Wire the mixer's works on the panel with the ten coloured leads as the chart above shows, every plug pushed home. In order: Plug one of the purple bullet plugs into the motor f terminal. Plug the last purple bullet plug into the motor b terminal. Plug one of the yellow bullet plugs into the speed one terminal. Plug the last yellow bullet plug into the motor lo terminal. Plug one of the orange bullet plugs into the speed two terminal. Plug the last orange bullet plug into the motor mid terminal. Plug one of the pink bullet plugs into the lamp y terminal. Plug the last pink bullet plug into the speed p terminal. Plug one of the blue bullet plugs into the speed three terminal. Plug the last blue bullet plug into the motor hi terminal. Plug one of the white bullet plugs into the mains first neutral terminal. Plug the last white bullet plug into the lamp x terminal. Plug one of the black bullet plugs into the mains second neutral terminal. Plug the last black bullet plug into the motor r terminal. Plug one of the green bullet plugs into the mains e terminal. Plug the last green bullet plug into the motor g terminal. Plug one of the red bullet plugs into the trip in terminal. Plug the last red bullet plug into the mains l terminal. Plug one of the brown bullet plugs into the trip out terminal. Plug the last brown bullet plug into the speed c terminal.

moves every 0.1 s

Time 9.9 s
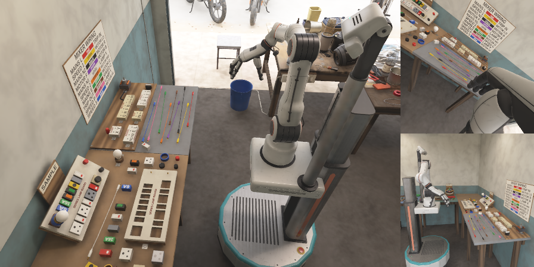C546 R569719576500600500401500513136t521485675i530648677m506649678r482650673l460647646e597626479

R500499499
Ri499500500m500497500
Ri497500500m500473498r500485502l500497502
Ri494500500m501437479r501441491l502469509
Ri493500499m502423446r502416458l509424494
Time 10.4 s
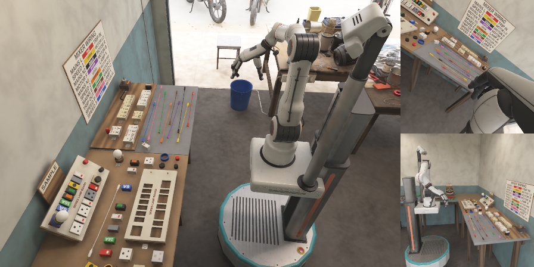C546 R569719576500600500401500513119t521485675i525648677m506601667r483609671l461628653e597626479

Rm503444439r503428424l511413455
Rm502476456r501466433l506444432
Rr501494464l502483451
Rm500498491l501501480
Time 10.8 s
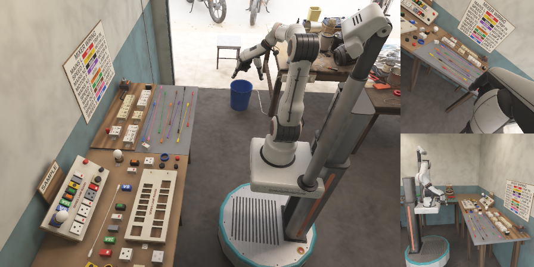C546 R569719576500600501401500513097t521484675i522643678m509562612r485557597l469554592e597626479

Rm500500493r501500497l500502494
R499497499l501502495
R499491499e500491500
R500482500l501500498e500482500
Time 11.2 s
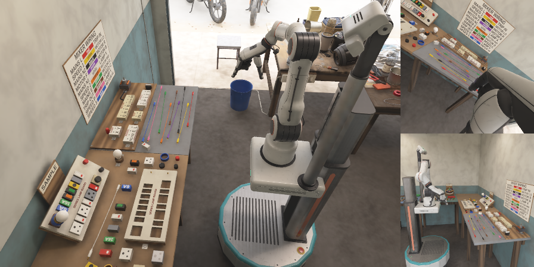C546 R569716576500600501401500513097t521484675i522643678m509562606r486557594l470556585e597624478

R500476500e500478500
R500475499r500501500e500479499
R500477499e500480499
R500479499e500480500
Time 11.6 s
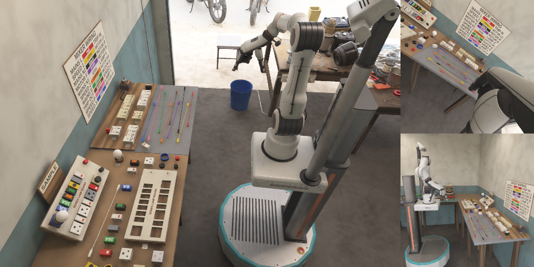C546 R569706576500600501401500513097t521484675i522643678m509562606r486557594l470555585e597615478

R500482499e500480501
R500488499e500481502
hold
R499499499
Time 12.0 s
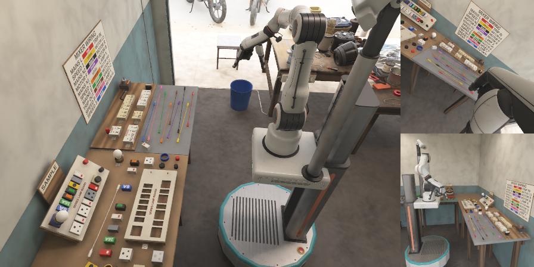C546 R569702576500600500401500513097t521484675i522643678m509562606r486557594l470555585e597608479

hold
hold
hold
B500499500
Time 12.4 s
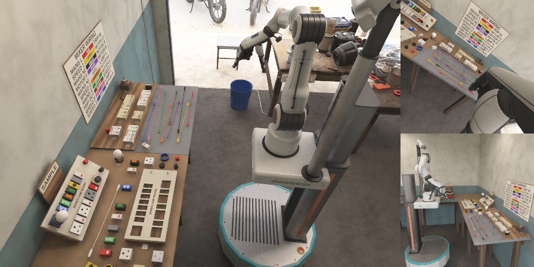C546 R569701576500600500401500513097t521484675i522643678m509562606r486557594l470555585e597608479

B502495500
B504489501
R499500501 B506481501
B508474501
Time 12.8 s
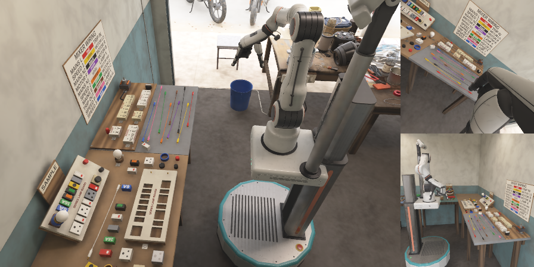C546 R568701581500600501401500513097t521484675i522643678m509562606r486557594l470555585e596608483

B511467501
B513461502
B515455503
B516450503
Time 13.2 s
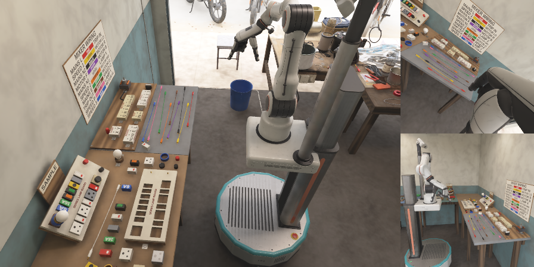C546 R563701601500600501401500512097t521484675i522643678m509562606r486557594l470555585e592608501

B517446502
B519442503
B520439503
B521435503
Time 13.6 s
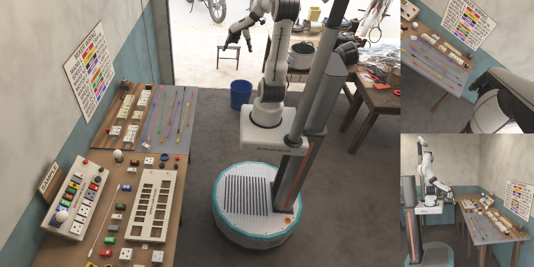C546 R557701627500600501401500512097t521484675i522643678m509562606r486557594l470555585e587608527

B521433503
B522432504
B522433504
B522433503
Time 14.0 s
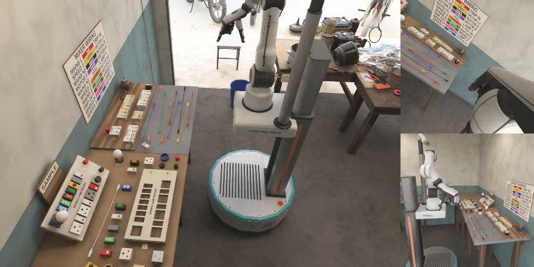C546 R549701658500600501401500510097t521484675i522643678m509562606r486557594l470555585e581608557

B521436503
B520438503
B519440503
B518443503
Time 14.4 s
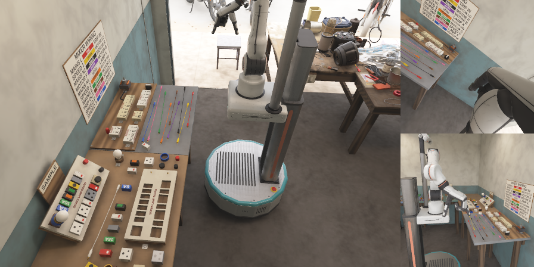C546 R542701686500600500400500510097t521484675i522643678m509562606r486557594l470555585e575608586

B517448503
B516453502
B514458502
B512464502
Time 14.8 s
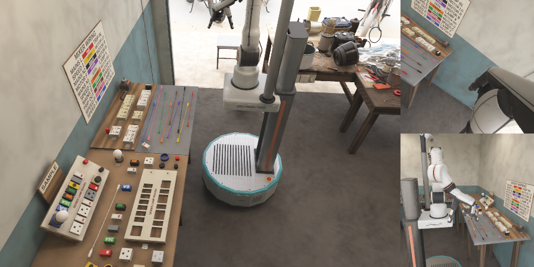C546 R537701706500600500400500509097t521484675i522643678m509562606r486557594l470555585e570608607

B509471502
B507479501
B505485500
B502492500
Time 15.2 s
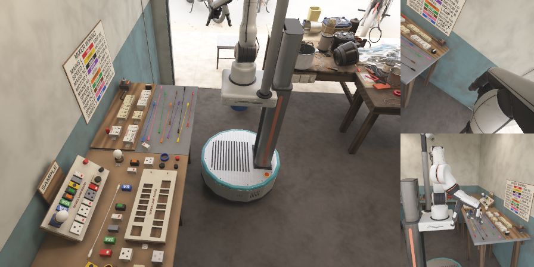C546 R534701715500600500400500509097t521484675i522643678m509562606r486557594l470555585e567608618

hold
hold
hold
hold
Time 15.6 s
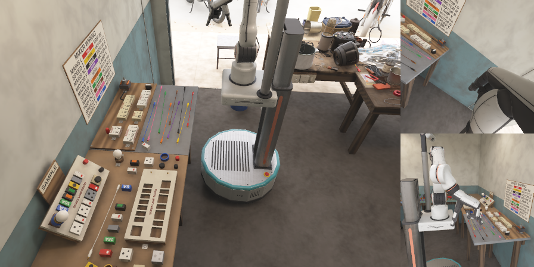C546 R535701715500600500400500509097t521484675i522643678m509562606r486557594l470555585e567608618

R500504495497501497500t500503501i499499500
R499510490495503493500t500508501i499494500
R498516486492505489500t500511501i500491500
R499520484491507485500t500512501i500493499
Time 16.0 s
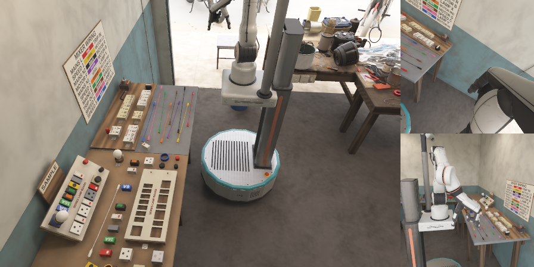C546 R535707710512599490402514514082t522494677i521633680m509562606r486557594l470555585e566608619

R499523486492508482500t500512500
R498524489495508480500t500512500i500495499
R496524494500507479500t500511500i500491500
R494522499504506479500t500511500i500490500
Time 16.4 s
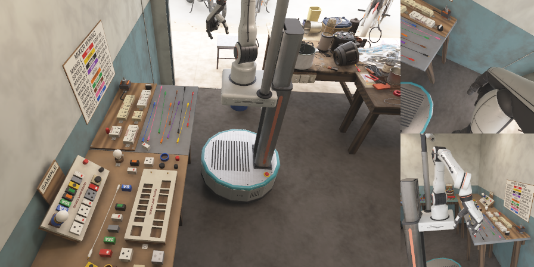C546 R536717706540590482413544524064t522508677i521624678m509562606r486557594l470555585e563609621

R488519505509505481500t500511500i500490500
R480517512515502484500t500510500i500490499
R465515517520496488500t500509497i500490493
R451513519523490492500t500509491i500488485
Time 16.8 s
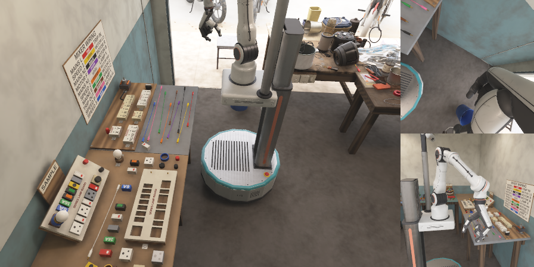C546 R525724714560580501425556536044t522521675i522610674m509562606r486557594l470555585e557610623

R442510514521486498500t501510483i502488480
R439507508518484503500t501507484i502490485
R437504501516482505500t500503491i502490493
R435504494513480506500t501506493i501490498
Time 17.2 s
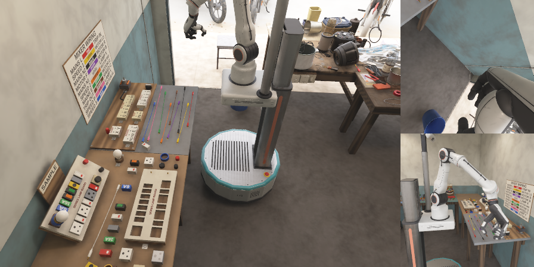C546 R498727719554576535416546530028t523530659i524596657m509562605r486557594l470555585e551611623

R434503486511478507500t502511496i501495500
R436503481509477508500i501495500
R441502478507478508500t501507499
R445501475506479508500i500497500
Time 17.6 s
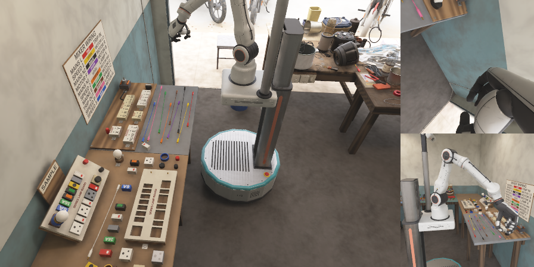C546 R472728713535574557407536509015t525540655i525591657m509562605r486557594l470555585e546611621

R443499472506478508500
R440496470506477509500t500502500
R443493469506478509500t500500499i500497499
R449491469506480510500t500506497i501491496m500500497r500500497l500501497
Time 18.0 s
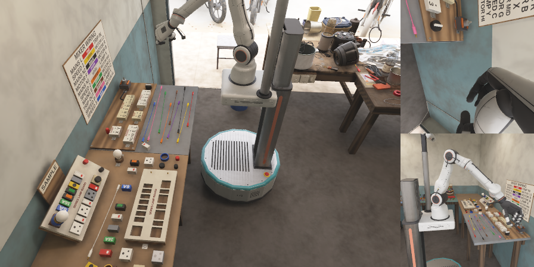C546 R442726700503569572406526479011t524543654i525589656m509562605r486557594l470555585e542612619

R452491464507475513500t500500499i500499500m500500501r500500501l501500500
R453491459509470517500t500500501i500502501m500500501r500500501l500500501
R458490457507474515500
R462491456504481510500
